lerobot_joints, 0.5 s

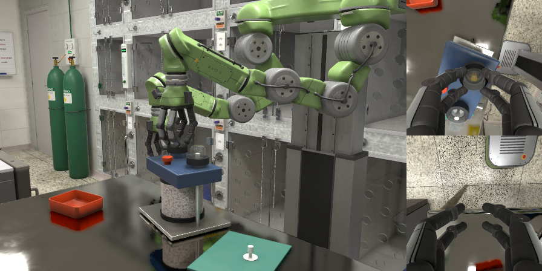R joints 30 -38 88 64 119 149 -1, 377 -371 987, 0 0 -100, 0 100 0, 28, tips 18 -22 147, 18 21 146, -18 21 146, -18 -21 146. L joints -34 25 67 25 110 159 151, 519 -98 1109, -1 0 -100, -99 -12 1, 22, tips 18 19 147, 18 -19 147, -18 -19 147, -18 18 147. Torso joints 781. Base. Camera 1164 697 1315, -67 -72 -19, -73 68 0
{"right_j1.pos": 30.3, "right_j2.pos": -38.2, "right_j3.pos": 87.6, "right_j4.pos": 63.7, "right_j5.pos": 119.0, "right_j6.pos": 149.1, "right_j7.pos": -1.3, "right_grip.pos": 22, "right_thumb_x.pos": 18.4, "right_thumb_y.pos": -22.3, "right_thumb_z.pos": 146.5, "right_index_x.pos": 18.4, "right_index_y.pos": 21.4, "right_index_z.pos": 146.0, "right_middle_x.pos": -18.4, "right_middle_y.pos": 21.4, "right_middle_z.pos": 146.0, "right_ring_x.pos": -18.4, "right_ring_y.pos": -21.4, "right_ring_z.pos": 146.0, "left_j1.pos": -33.8, "left_j2.pos": 25.3, "left_j3.pos": 66.5, "left_j4.pos": 24.8, "left_j5.pos": 110.4, "left_j6.pos": 159.2, "left_j7.pos": 150.8, "left_grip.pos": 17, "left_thumb_x.pos": 18.5, "left_thumb_y.pos": 18.9, "left_thumb_z.pos": 147.0, "left_index_x.pos": 18.4, "left_index_y.pos": -19.1, "left_index_z.pos": 147.0, "left_middle_x.pos": -18.4, "left_middle_y.pos": -18.8, "left_middle_z.pos": 146.6, "left_ring_x.pos": -18.4, "left_ring_y.pos": 18.5, "left_ring_z.pos": 146.6, "t1.pos": 781.0, "forward.pos": 0.0, "left.pos": 0.0, "turn_left.pos": 0.0}

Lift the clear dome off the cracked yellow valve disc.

{"right_j1.pos": 30.3, "right_j2.pos": -38.2, "right_j3.pos": 87.6, "right_j4.pos": 63.7, "right_j5.pos": 119.0, "right_j6.pos": 149.1, "right_j7.pos": -1.4, "right_grip.pos": 22, "right_thumb_x.pos": 18.4, "right_thumb_y.pos": -22.3, "right_thumb_z.pos": 146.9, "right_index_x.pos": 18.4, "right_index_y.pos": 21.8, "right_index_z.pos": 146.1, "right_middle_x.pos": -18.4, "right_middle_y.pos": 21.8, "right_middle_z.pos": 146.1, "right_ring_x.pos": -18.4, "right_ring_y.pos": -21.7, "right_ring_z.pos": 146.1, "left_j1.pos": -33.8, "left_j2.pos": 25.3, "left_j3.pos": 66.5, "left_j4.pos": 24.8, "left_j5.pos": 110.4, "left_j6.pos": 159.2, "left_j7.pos": 150.8, "left_grip.pos": 2, "left_thumb_x.pos": 18.5, "left_thumb_y.pos": 9.6, "left_thumb_z.pos": 142.9, "left_index_x.pos": 18.4, "left_index_y.pos": -4.7, "left_index_z.pos": 141.5, "left_middle_x.pos": -18.4, "left_middle_y.pos": -5.9, "left_middle_z.pos": 141.2, "left_ring_x.pos": -18.4, "left_ring_y.pos": 4.8, "left_ring_z.pos": 140.9, "t1.pos": 780.9, "forward.pos": 0.0, "left.pos": 0.0, "turn_left.pos": 0.0}
